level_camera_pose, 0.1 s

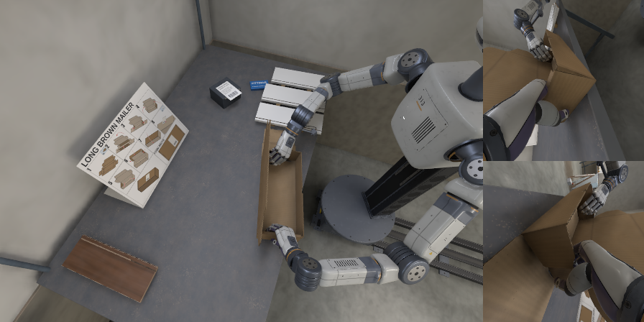R 129 947 570, -61 79 3, -5 0 -100, 29, tips 15 25 124, 21 69 126, 4 68 125, -12 67 121, -28 68 109. L 117 953 220, -51 84 17, -14 12 -98, 4, tips 14 -43 123, 21 -62 124, 4 -62 125, -13 -63 121, -27 -65 109. Base. Camera 982, 0 86 50, 100 0 0
R532737393439579503495500400029t500500500i500500500m500500500r500500500l500500500 L529738305449584517486512402004t500500500i500500500m500500500r500500500l500500500 B500500500

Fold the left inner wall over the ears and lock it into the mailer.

R533736393440580503495500400029r500501500l500503500 L529738305449584518486512402000t504471485i500512496m501508497r501504499l501501500
